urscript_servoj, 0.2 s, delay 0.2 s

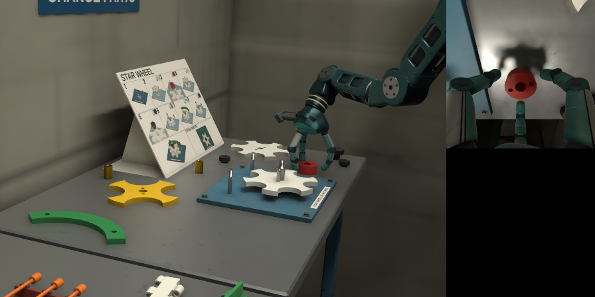R joints 23 27 66 40 -98 85, 509 -107 27, 0 0 -100, -24 -97 0, 78, tips 0 -47 153, 41 23 152, -41 23 152. Torso joints 786. Base. Camera -240 1306 485, 57 -78 -26, -79 -61 5
servoj([0.4008, 0.4682, 1.1451, 0.6936, -1.7062, 1.4782])
rq_move(121)
set_thumb([0.000, -0.047, 0.153])
set_index([0.041, 0.023, 0.152])
set_middle([-0.041, 0.023, 0.152])
set_torso([0.786])
set_base([0.000, 0.000, 0.0000])

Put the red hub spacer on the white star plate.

servoj([0.4012, 0.4711, 1.1031, 0.6914, -1.6744, 1.4511])
set_thumb([0.000, -0.047, 0.152])
set_index([0.040, 0.023, 0.152])
